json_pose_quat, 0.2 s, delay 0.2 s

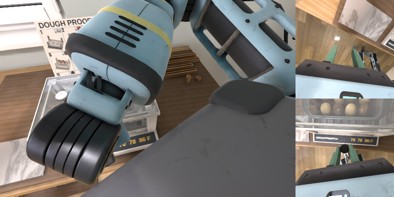R 327 -23 162, 35 -4 -93, -11 -99 0, 26. L 432 410 213, 9 -2 -100, -17 -99 0, 45. Base. Head -36 52. Camera 166 -43 505, 50 -36 -79, -58 -81 0
{"right": {"position": [0.327, -0.023, 0.162], "rotation": [0.011, 0.982, -0.055, 0.181], "gripper": 0.026}, "left": {"position": [0.432, 0.410, 0.213], "rotation": [0.006, 0.995, -0.086, 0.044], "gripper": 0.045}, "base": [0.000, 0.000, 0.000], "head": [-0.622, 0.912]}

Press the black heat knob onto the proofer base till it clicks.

{"right": {"position": [0.354, -0.021, 0.090], "rotation": [0.008, 0.982, -0.054, 0.181], "gripper": 0.001}, "left": {"position": [0.432, 0.409, 0.213]}, "head": [-0.620, 0.912]}
